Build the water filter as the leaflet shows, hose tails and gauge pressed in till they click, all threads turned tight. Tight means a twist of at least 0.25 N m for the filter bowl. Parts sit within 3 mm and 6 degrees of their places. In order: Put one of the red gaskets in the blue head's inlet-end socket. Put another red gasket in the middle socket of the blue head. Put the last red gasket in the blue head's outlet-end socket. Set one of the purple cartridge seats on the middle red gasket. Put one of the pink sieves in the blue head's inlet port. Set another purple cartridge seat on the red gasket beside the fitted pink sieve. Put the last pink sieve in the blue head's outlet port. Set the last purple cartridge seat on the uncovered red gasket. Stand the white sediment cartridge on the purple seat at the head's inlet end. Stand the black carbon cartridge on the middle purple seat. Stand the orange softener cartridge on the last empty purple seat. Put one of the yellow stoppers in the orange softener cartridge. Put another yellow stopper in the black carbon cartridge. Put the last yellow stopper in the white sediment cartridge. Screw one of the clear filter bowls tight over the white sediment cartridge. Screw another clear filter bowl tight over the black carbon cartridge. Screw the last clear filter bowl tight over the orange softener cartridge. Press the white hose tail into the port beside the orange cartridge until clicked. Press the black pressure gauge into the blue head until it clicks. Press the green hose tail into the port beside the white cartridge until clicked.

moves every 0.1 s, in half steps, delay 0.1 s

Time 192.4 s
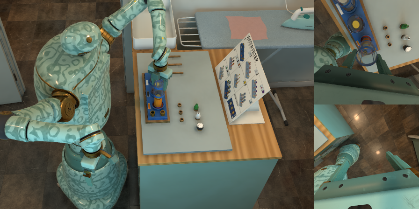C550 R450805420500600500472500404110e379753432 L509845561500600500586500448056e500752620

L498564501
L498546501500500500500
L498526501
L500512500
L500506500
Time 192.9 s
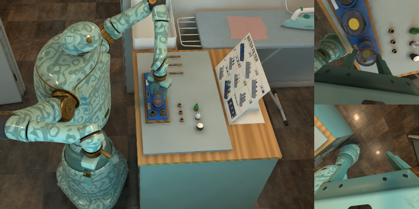C550 R451805420500600500472500404110e379753432 L509858561500600500587500451056e504757616

hold
hold
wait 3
L497502500
L497506500
L497508500
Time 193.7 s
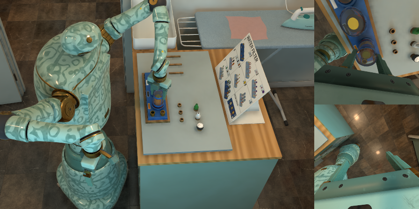C550 R451805420500600500472500404110e379753432 L509860561500600500587500451056e504758616

L499510498
L500512500
L500512500
L500498500
hold
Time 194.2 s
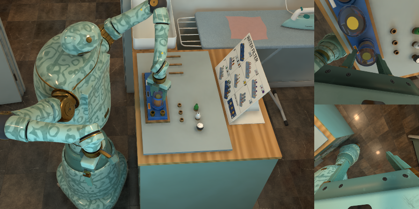C550 R450805420500600500472500404110e379753432 L509861561500600500587500451056e505758615

hold
hold
hold
hold
L498500501500550500500
L498500501500600500500e517540534
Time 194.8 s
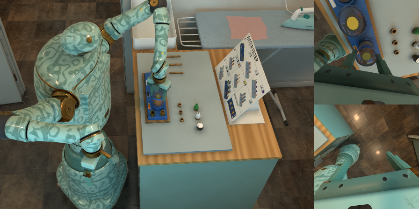C550 R450805420500600500472500404110e379753432 L509861561500600500580500439056e506760616

L498500501500620500500e527574552
L498500501501620502500e526580555
L500500503500622503500
L500500503500622503500
L500500503500622500500
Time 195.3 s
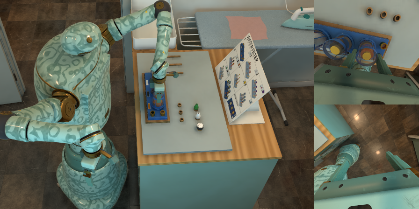C550 R450805420500600500472500404110e379753433 L509861561500600500482500402056e511775627

L500500503500622500500
L501500504501622502500
L501500504501620502500
L502502503501622502500
L502502503501622502500
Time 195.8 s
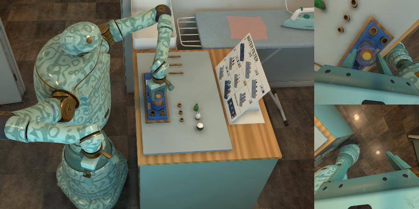C550 R450805420500600500472500404110e379753432 L509861561501600500404501473056e512784630

L502502503501622502500
L502502503501622502500
L504502502501622502500
L503502500501622502500
L503502500501622502500
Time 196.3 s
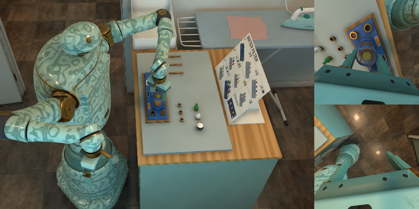C550 R450805420500600500472500404110e379753432 L509861561500600499433501574056e513792632

L503502500501622502500
L502502499501624502500
L502502499501622502500
L502502499500622500500
L502502499500622500500
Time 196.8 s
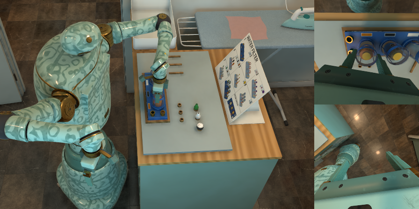C550 R450805420500600500472500404110e379753432 L509861561500600500538500593056e513800633

L500502497500620500500
L499502498500616500500
L499502498500596500500
L499502498500568500510
L499502498500538500507
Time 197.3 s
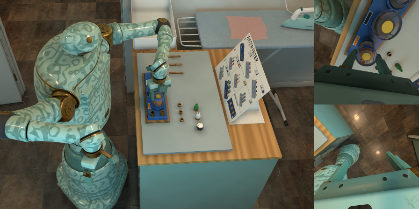C550 R451805420500600500472500404110e379753432 L509862561500600500596500527065e512806633

hold
hold
L500498500500490500500
L500498500500450500500
L500500500500406500500
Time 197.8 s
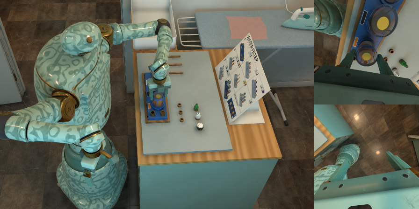C550 R451805420500600500472500404110e379753432 L509862561500600500594500535063e513806633

L498500501500382500500
L498498501500376500500
L500498500502378499500
L500498500502378499500
L500498500499378498500
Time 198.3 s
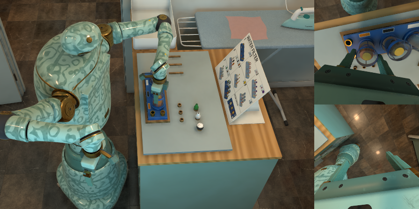C550 R451805420500600500472500404110e379753433 L509862561500600500512500599063e513798633

L498498501499378498500
L498498501500378500500
L500498500500378500500
L500498500500376500500
L500498500500378500500
